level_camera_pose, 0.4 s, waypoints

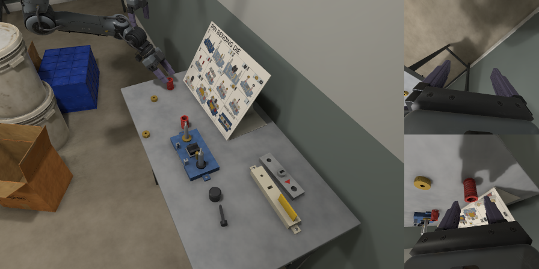R -157 749 985, 58 79 -22, 35 0 94, 56. L -320 665 1338, 0 100 0, 49 0 87, 94. Base. Camera 818, 0 76 65, 100 1 0
R461687496558579478535500594056 L420666585500600500549500587094 B500500500

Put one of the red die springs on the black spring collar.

R461694496558579478535500594039
